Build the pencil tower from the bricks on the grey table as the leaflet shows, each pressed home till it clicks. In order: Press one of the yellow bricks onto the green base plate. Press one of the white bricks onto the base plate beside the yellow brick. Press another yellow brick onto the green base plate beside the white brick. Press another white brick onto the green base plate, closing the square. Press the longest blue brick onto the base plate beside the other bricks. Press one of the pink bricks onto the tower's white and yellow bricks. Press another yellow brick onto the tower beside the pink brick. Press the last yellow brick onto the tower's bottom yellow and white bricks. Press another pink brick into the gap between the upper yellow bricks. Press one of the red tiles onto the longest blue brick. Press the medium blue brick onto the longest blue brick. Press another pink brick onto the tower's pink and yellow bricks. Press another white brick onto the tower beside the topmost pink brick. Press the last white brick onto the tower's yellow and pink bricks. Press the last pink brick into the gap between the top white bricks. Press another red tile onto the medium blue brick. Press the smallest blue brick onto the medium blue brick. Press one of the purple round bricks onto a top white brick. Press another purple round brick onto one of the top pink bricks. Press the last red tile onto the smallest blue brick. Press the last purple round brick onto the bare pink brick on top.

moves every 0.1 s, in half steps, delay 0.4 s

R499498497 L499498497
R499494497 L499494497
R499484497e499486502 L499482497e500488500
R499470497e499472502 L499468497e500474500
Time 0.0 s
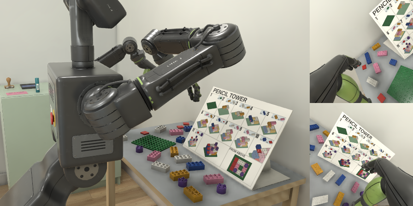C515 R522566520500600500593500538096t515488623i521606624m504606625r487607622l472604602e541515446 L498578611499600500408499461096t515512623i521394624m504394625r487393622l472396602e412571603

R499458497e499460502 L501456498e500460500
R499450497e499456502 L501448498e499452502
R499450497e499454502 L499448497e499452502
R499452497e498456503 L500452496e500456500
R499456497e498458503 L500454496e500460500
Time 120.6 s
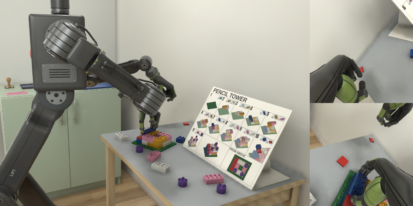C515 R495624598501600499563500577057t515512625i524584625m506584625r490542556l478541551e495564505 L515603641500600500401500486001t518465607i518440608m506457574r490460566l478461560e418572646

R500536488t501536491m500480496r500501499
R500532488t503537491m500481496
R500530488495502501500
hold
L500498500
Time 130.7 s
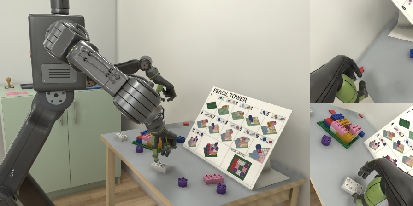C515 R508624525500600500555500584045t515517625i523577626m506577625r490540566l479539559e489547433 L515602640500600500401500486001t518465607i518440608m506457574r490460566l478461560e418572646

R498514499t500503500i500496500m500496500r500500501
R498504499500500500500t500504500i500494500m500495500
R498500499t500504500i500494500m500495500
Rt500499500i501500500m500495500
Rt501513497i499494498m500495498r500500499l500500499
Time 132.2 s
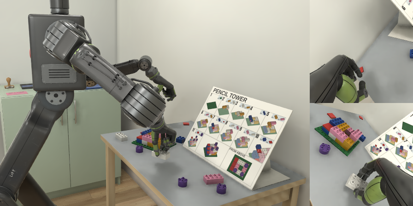C515 R508619543500600500557500582025t515527624i523568625m506568625r490540560l479540554e496552445 L515603640500600500401500486001t518465607i518440608m506457574r490460566l478461560e418572646

R497464623501506498500r500501498l500501499e515504626
R497464618501506498500e507496621
R497470606
R496486583501504498500r499501499l500501499
R498506556
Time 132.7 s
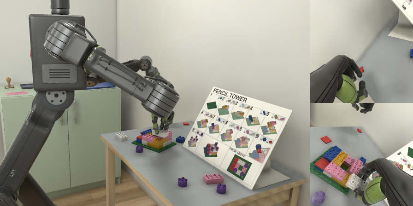C515 R508611574500600500561501579025t515527624i523568625m506568625r490541557l479540552e504556479 L515602641500600500401500486001t518465607i518440608m506457574r490460566l478461560e417572646

R499522527
R500530504
R499520495
R498506496
hold
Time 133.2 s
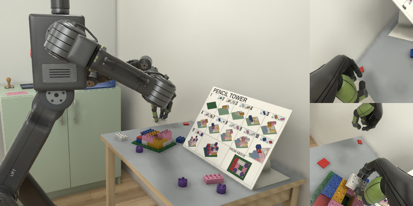C515 R507611594500600499563501577025t515527624i523568625m506568625r490542556l478542551e502556499 L515603641500600500401500486001t518465607i518440608m506457574r490460566l478461560e418572646

hold
R495500497503500502500
R492504498505498503500
R492510498
R497514498
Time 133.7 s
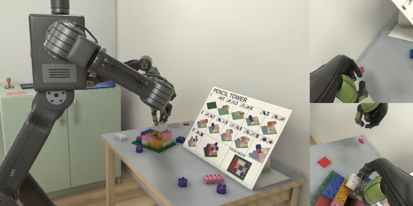C515 R507613594500600500563500577025t515527624i523568625m506568625r490542556l478542551e501558499 L515603641500600500401500486001t518465607i518440608m506457574r490460566l478461560e418572646

R499516497
R499518497
R499514497e499502502
R500510496
hold
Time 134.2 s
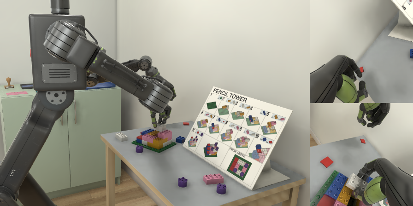C515 R506616594499600502563499578025t515527624i523568625m506568625r490542556l478542551e500560498 L515603641500600500401500486001t518465607i518440608m506457574r490460566l478461560e418572646

hold
R499498497
hold
hold
R499502497
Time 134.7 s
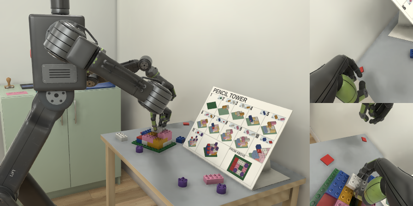C515 R507619594499600502563499578025t515527624i523568625m506568625r490542556l478542551e500561497 L515602641500600500401500486001t518465607i518440608m506457574r490460566l478461560e418572646

R499506497500502500500
R500514496498502499500
R499522493
R499532490497500501500
R500538488495502501500
R500534488
hold
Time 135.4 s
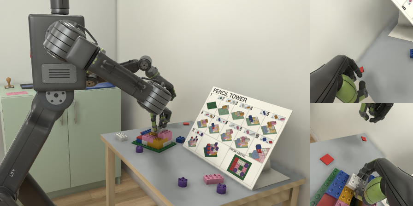C515 R507620594500600502563499578025t515527624i523568625m506568625r490542556l478542551e499561498 L514602640500600500401500486001t518465607i518440608m506457574r490460566l478461560e418572646

hold
R499516493497500501500t502518495i499491498m500492498
R499504497498500499500t500501500i500500501m500499500
R498500499t500498500i500502500m500502500
R499500497t500497500i500504500m500504500
R498498496t500490500i500510500m500510500r500499502l500499501
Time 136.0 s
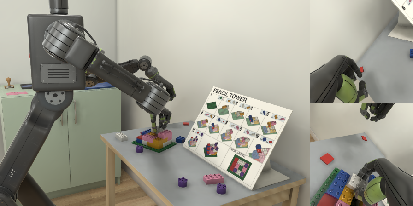C515 R507621594499600501563499577025t515527624i523568625m506568625r490542556l478542551e499562498 L514602640500600500401500486001t518465607i518440608m506457574r490460566l478461560e418572646

R498492496t500490500i500508500m500508500r500498506l500500503
R497476498t500493500i500504500m500504500r500500505l500499503e508486502
R496462500500498500500t500496500i500504500m500504501r500500503l501498506e513478501
R477454501500482500500t500486500i500515500m500515501r500500502
R454460504500462500500t500486500i500515500m500516500r500500502l500500503
